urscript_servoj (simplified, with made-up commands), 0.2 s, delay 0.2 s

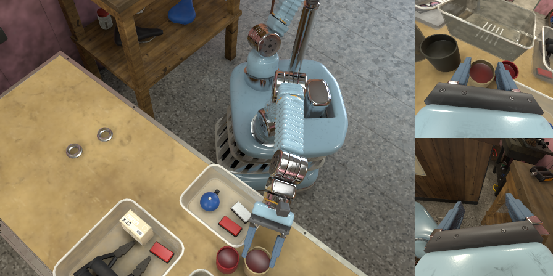R joints -17 -39 -16 115 15 56 104, 340 -270 937, 70 56 -45, 71 -59 38, 94. L joints 108 -8 29 69 18 39 161, 220 792 999, 35 81 -47, 92 -39 0, 56. Torso joints 251. Camera 345 1036 1961, -2 -51 -86, -100 4 -1
right: servoj([-0.2910, -0.6818, -0.2832, 2.0124, 0.2579, 0.9738, 1.8119])
right: rq_move(0)
left: servoj([1.8913, -0.1480, 0.5023, 1.1963, 0.3112, 0.6788, 2.8015])
left: rq_move(103)
set_torso([0.251])

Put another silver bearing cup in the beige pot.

right: servoj([-0.2907, -0.6813, -0.2822, 2.0108, 0.2580, 0.9748, 1.8129])
left: servoj([1.8852, -0.2604, 0.5498, 1.2708, 0.3948, 0.7102, 2.7589])
